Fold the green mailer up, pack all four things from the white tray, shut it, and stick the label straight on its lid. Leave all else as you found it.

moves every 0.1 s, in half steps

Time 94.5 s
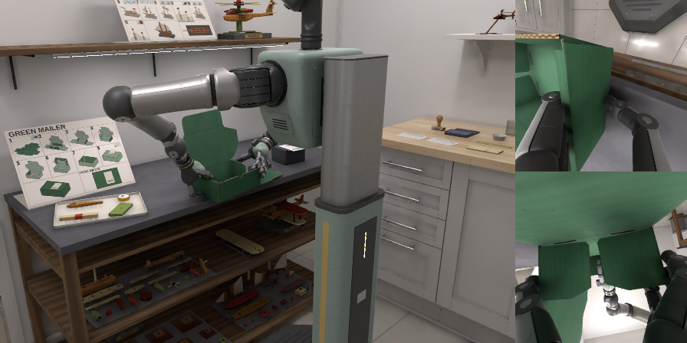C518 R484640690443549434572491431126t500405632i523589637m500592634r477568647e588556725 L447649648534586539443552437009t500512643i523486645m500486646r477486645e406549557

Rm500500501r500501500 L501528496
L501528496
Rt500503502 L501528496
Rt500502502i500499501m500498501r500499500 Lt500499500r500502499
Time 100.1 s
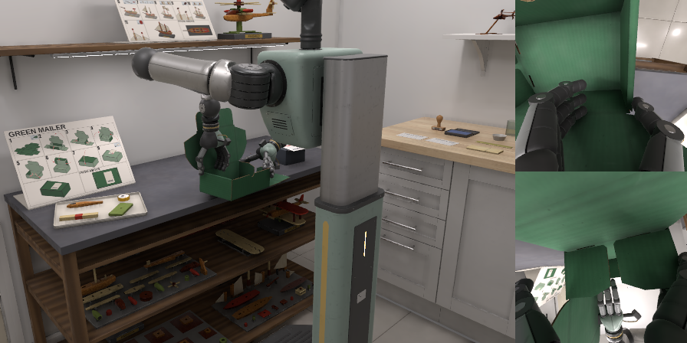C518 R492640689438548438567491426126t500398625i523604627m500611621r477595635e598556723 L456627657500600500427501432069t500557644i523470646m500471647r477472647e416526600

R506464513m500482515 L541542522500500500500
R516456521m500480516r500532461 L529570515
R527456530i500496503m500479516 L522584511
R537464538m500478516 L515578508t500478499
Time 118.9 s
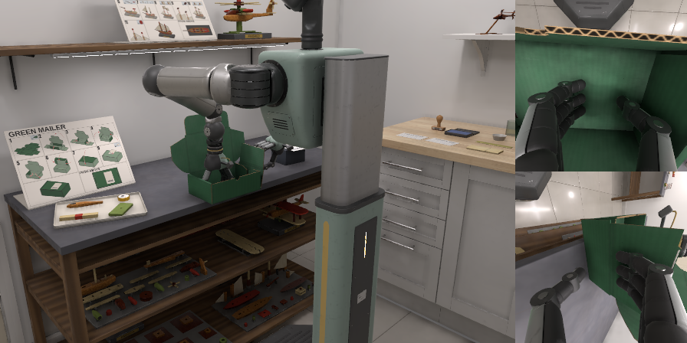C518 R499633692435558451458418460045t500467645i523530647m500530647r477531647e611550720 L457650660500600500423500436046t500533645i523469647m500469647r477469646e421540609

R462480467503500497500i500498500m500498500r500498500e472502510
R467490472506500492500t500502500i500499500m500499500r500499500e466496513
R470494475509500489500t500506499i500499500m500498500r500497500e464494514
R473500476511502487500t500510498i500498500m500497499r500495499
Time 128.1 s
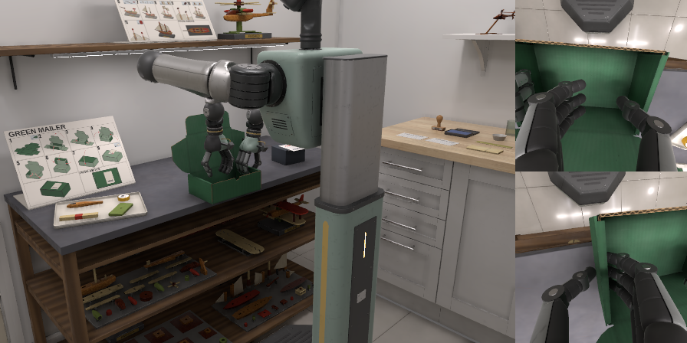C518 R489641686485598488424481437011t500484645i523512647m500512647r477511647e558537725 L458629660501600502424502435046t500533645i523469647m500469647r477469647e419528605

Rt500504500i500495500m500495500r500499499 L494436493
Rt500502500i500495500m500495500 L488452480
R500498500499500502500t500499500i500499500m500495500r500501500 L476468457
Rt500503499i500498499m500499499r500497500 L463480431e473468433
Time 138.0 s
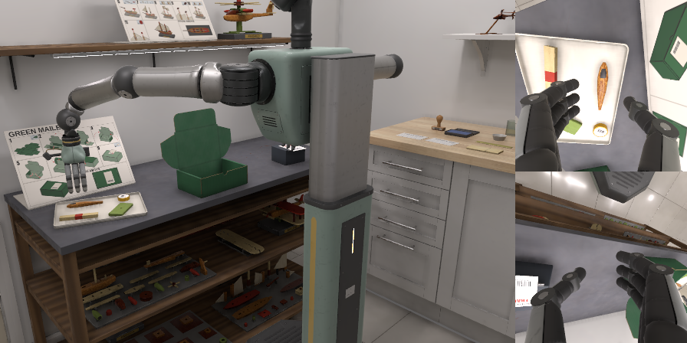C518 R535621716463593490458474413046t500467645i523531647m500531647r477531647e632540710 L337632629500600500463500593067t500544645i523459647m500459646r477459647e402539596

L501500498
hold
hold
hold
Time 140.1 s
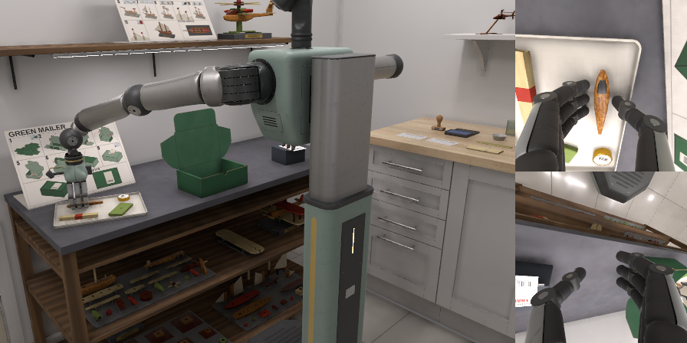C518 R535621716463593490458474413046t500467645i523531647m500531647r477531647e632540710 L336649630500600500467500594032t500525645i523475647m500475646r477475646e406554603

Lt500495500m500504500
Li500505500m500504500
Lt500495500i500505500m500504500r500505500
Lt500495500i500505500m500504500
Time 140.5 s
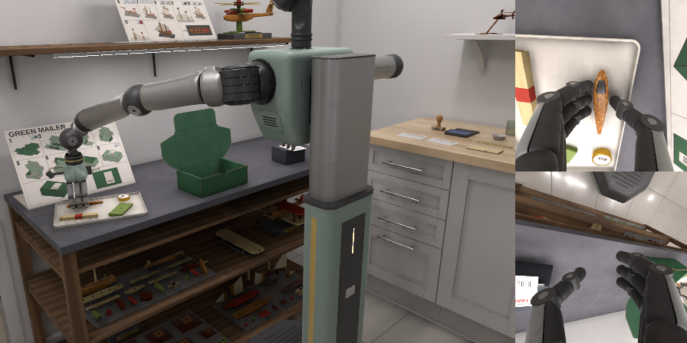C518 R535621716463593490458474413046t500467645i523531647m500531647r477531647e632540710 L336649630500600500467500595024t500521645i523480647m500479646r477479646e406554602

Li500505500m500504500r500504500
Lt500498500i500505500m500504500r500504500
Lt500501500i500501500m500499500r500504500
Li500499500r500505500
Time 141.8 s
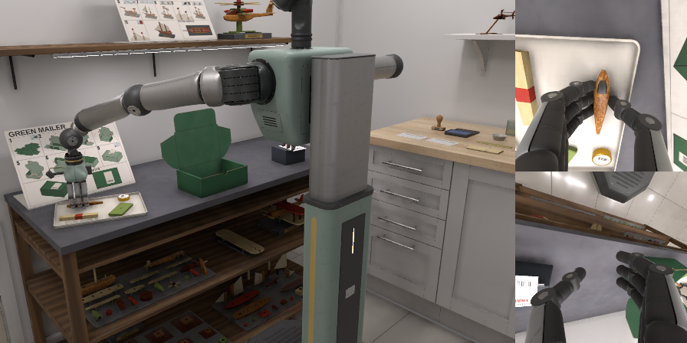C518 R535621716463593490458474413046t500467645i523531647m500531647r477531647e632540710 L336649630500600500467500595019t500519645i523483646m500482646r477483646e406554602

L503468495
L503452497
L507446496500496500500
L520438497500484500500
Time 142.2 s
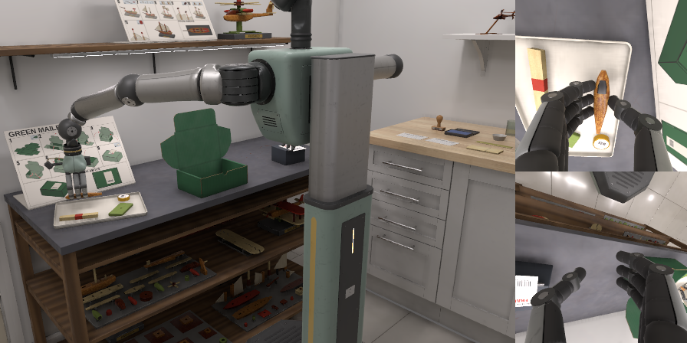C518 R535621716463593490458474413046t500467645i523531647m500531647r477531647e632540710 L337639630500600500465500594019t500519645i523483646m500482646r477483646e404545599

L537434498500472500500
L554438502500460500500
L571450508500450500500
L596462517499440498500
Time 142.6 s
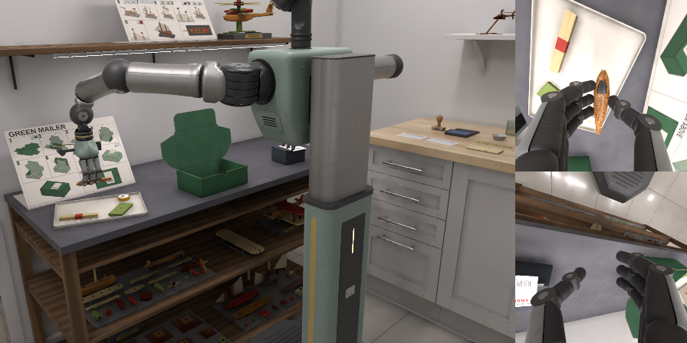C518 R535621716463593490458474413046t500467645i523531647m500531647r477531647e632540710 L349627631499600500436499577019t500519645i523483646m500482646r477483646e399533583

L617468526501430498500
L635472532502424499500
L641478532502422499500
L640486526501424498500e500494494
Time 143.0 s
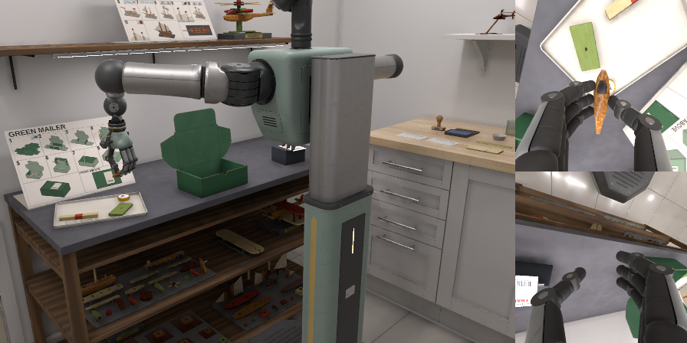C518 R535621716463593490458474413046t500467645i523531647m500531647r477531647e632540710 L378622638499600501405498530019t500519645i523483646m500482646r477483646e398532571

L638494518501424496500e502482508
L633500507501426496500e503480510
L632502497501426498500e502494508
L623500504499430498500e503490526
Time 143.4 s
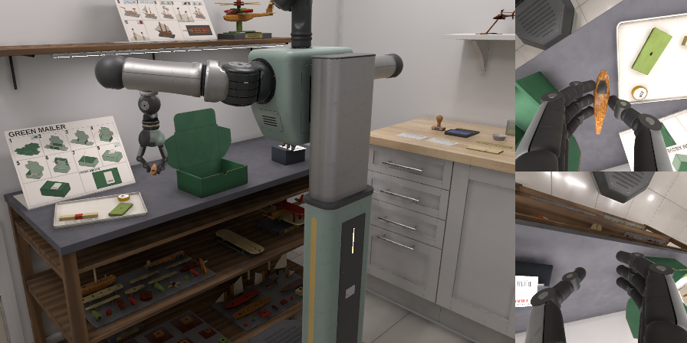C518 R535621716464593490458474413046t500467645i523531647m500531647r477531647e632539711 L406621640498600500403499475019t500519645i523483646m500482646r477483646e398529571

L613500525499438496500e508472558
L601502549501450496500e517456586
L590506565499458498500e523464599
L585506574499464498500e529486606
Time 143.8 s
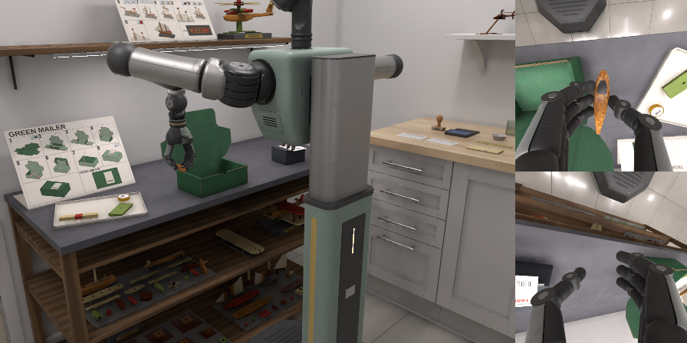C518 R535621716464593490458474413046t500467645i523531647m500531647r477531647e632540711 L428622652499600500418499442019t500519645i523483646m500482646r477483646e402522587

L582508579501470498500
L582510579501478498500
L585512585502486499500
L566508567500492500500
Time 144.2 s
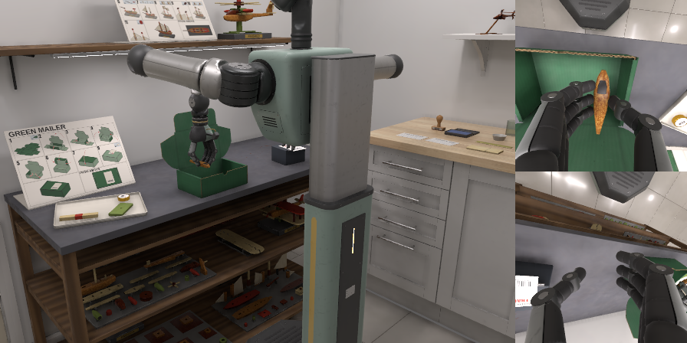C518 R535621716464593490458474413046t500467645i523531647m500531647r477531647e632540710 L445625671500600500427500431019t500519645i523483646m500482646r477483646e410524610

L531504529
hold
L496498495
L499498496502500499500
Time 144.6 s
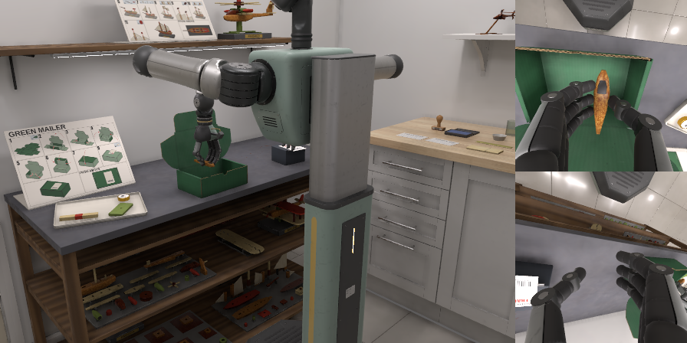C518 R535621716464593490458474413046t500467645i523531647m500531647r477531647e632540711 L447625673500600500428500430019t500519645i523483646m500482646r477483646e413525615

L496506501e501500502
L490518503e501506504
L486528504502502499500e501512504
L488536501e499520502
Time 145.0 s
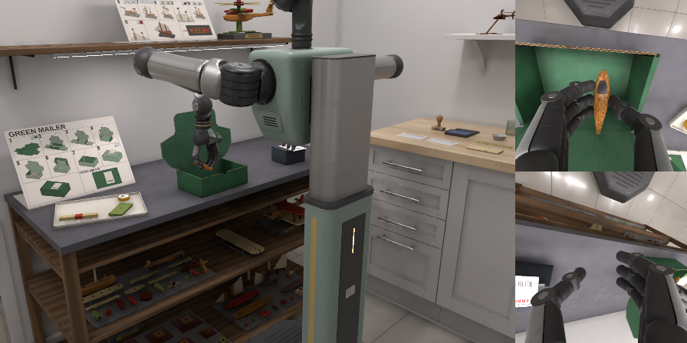C518 R535621716463593490458474413046t500467645i523531647m500531647r477531647e632540710 L445630674500600500428500431019t500519645i523483646m500482646r477483646e413526616

L491542498
L498552499
L501560498
L501560498
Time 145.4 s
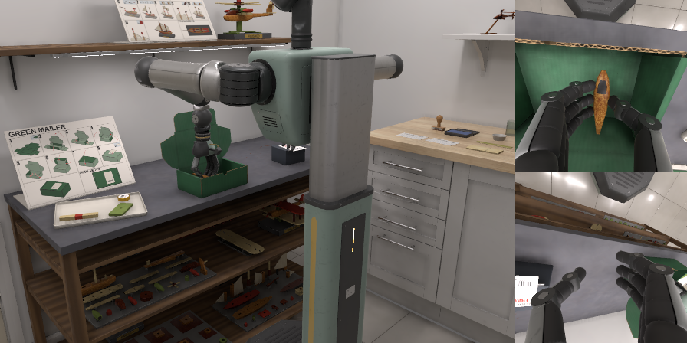C518 R535621716463593490458474413046t500467645i523531647m500531647r477531647e632540710 L445642674500600500428500431019t500519645i523483646m500482646r477483646e413534617

L499550498
L499534498
L501520498
L499510498
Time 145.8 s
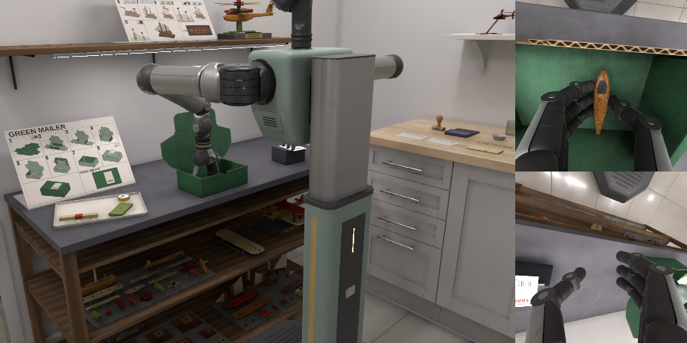C518 R535621716463593490458474413046t500467645i523531647m500531647r477531647e632540710 L445649674500600500428500431019t500519645i523483646m500482646r477483646e414540619

L499504498t500496499i500503499m500503499r500502499
Lt500499500i500501500m500501500r500501500
Lt500501500i500499500m500499500r500499500
Li500499500r500499500
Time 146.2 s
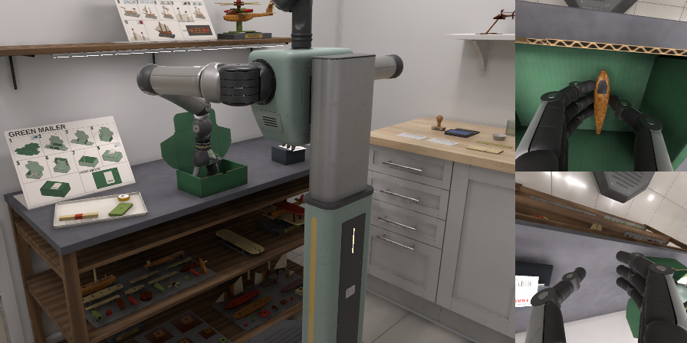C518 R535621716463593490458474413046t500467645i523531647m500531647r477531647e632540710 L445649675500600501428500431021t500520645i523482647m500481647r477483647e414540619

Lt500501500i500499500m500498500r500498500
Lt500501500i500499500
Lt500505500i500495500m500496500r500496500
hold
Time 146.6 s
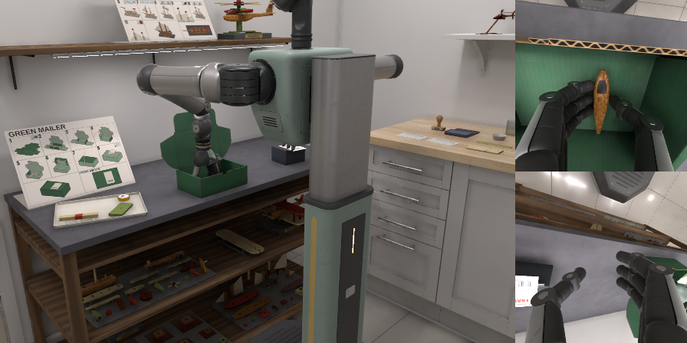C518 R535621716463593490458474413046t500467645i523531647m500531647r477531647e632540710 L445649675500600501428500431026t500522645i523480647m500479647r477480647e414540619

Li500497500
Lt500502500
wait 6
L497500497
hold
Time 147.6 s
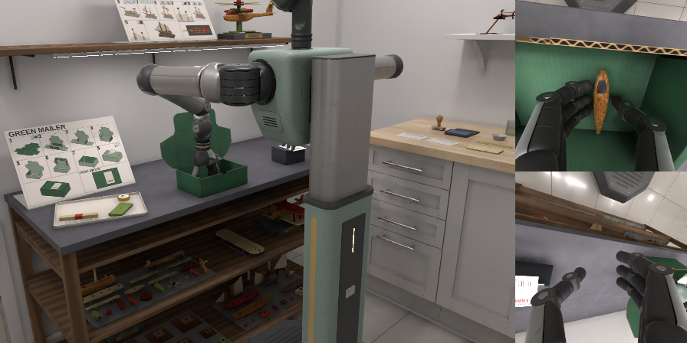C518 R535621716463593490458474413046t500467645i523531647m500531647r477531647e632540710 L444650675500600501428500431030t500525645i523478647m500477647r477478647e414540619

Lt500499500
hold
hold
L499462498
L499424496e495452491
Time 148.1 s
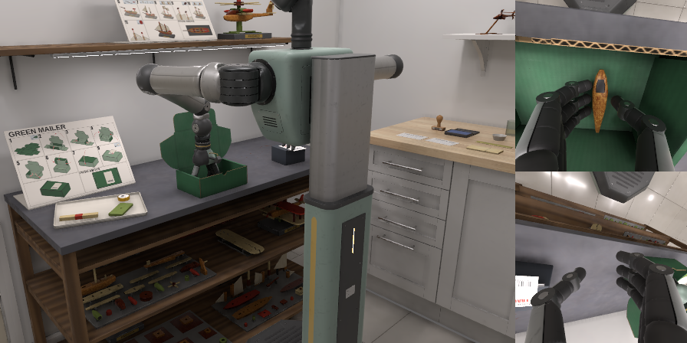C518 R535621716463593490458474413046t500467645i523531647m500531647r477531647e632540710 L444647674500600500428500431030t500524645i523478647m500477647r477478647e413538618

L496408495i500499500r500499500e494440487
L494416487t500501500e493448481
L481426474
L463442456498502501500t500502500i500499500m500499500r500499500
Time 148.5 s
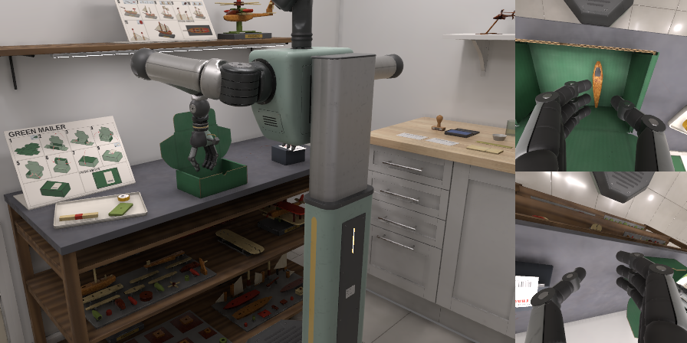C518 R535621716463593490458474413046t500467645i523531647m500531647r477531647e632540710 L442628672500600501428501431030t500524645i523477647m500477647r477477647e411526612

L435458437498512501500t500505500i500496500m500496500r500495500
L413474418500522500500t500508500i500492500m500492500r500492500
L399484405500530500500t500511500i500489500m500490500r500489500e463482388
L392488401500534500500t500512500i500488500m500488500r500488500e473484385
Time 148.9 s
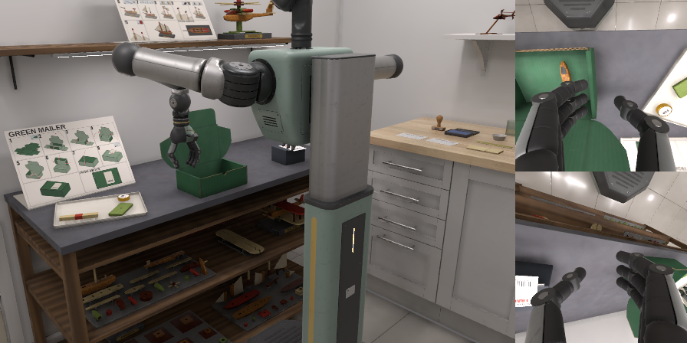C518 R535621716463593490458474413046t500467645i523531647m500531647r477531647e632540711 L425622655500600501418500443043t500531645i523470647m500470647r477471647e403521591

L399494409500536500500t500513500i500488500m500488500r500488500e482494395
L405502416498536501500t500513500i500488500m500488500r500488500e488504410
L409510423499536502500t500513500i500488500m500488500r500488500e494508423
L407518426499540502500t500513500i500488500m500488500r500488500e497512435
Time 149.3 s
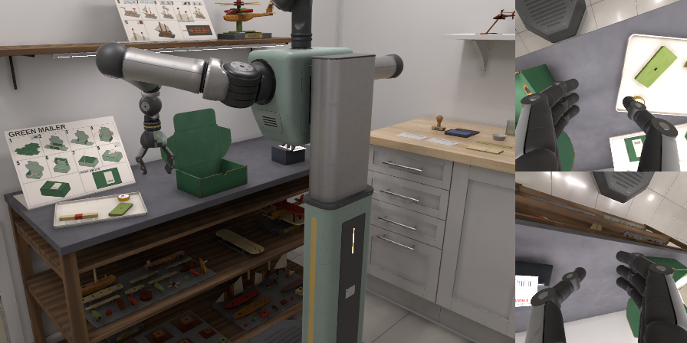C518 R535621716463593490458474413046t500467645i523531647m500531647r477531647e632540710 L403622637500600501406501467070t500544645i523457647m500457647r477457647e400521569

L406524430498542501500t500513500i500488500m500488500r500488500e499512442
L407530434500544500500e500518454
L410536437501548502500i500495499e499532459
L418538442499546502500e498534471
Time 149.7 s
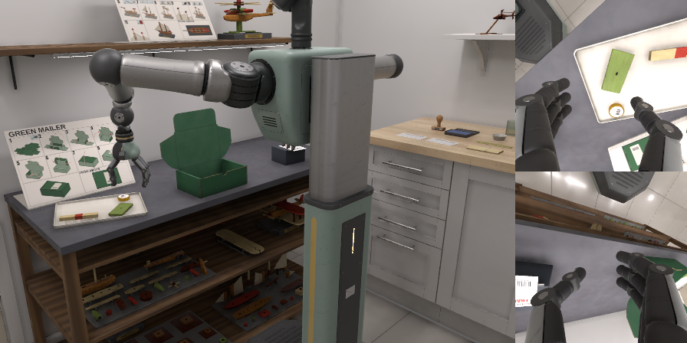C518 R535621716463593490458474413046t500467645i523531647m500531647r477531647e632540710 L383629622501600501400501500093t500556645i523446647m500446647r477446647e400526557

L451524464499528502500e499524488
L485508490501510502500
L500498500
hold
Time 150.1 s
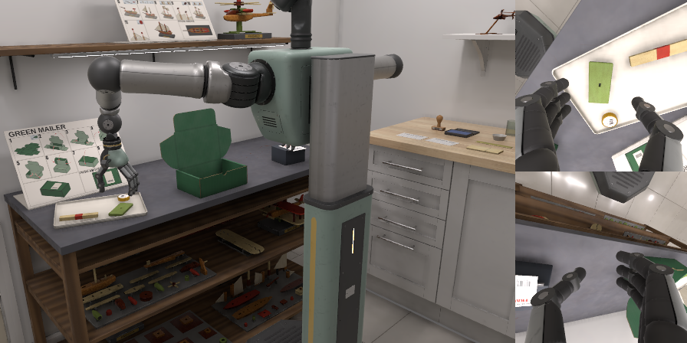C518 R535621716464593490458474413046t500467645i523531647m500531647r477531647e632540710 L376633617500600501401500513094t500557645i523445646m500445647r477445647e399529555

hold
hold
L502500499
hold
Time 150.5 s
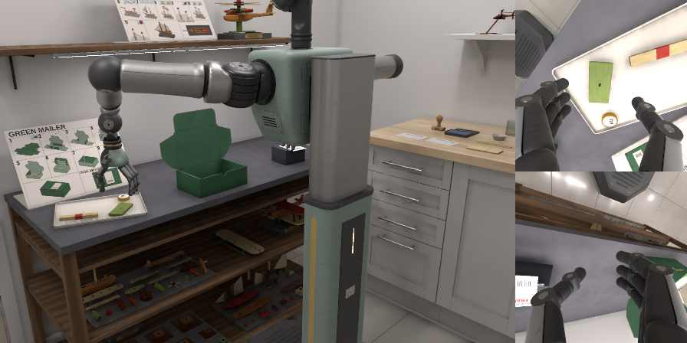C518 R535621716463593490458474413046t500467645i523531647m500531647r477531647e632540710 L376633617500600500401500513094t500557645i523445646m500445647r477445647e399529555

L504498499
hold
L502498499
hold
L502504499t500495500i500504501m500502500r500502500
